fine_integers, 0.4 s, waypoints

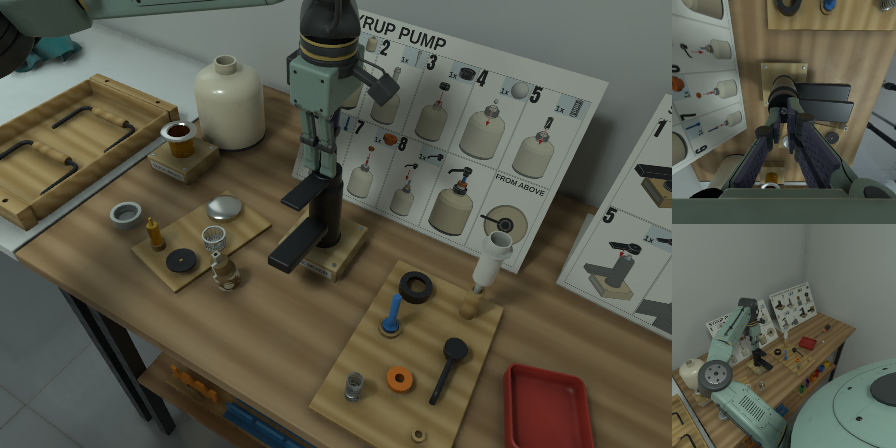R 780 -122 183, 0 0 -100, -99 -16 0, 8. Camera 384 -428 589, 56 39 -73, 62 -78 5
77999,-12245,18334,23890,-20398,-13,793

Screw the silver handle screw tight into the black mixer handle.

78473,-12344,18429,14232,-28012,-29,17
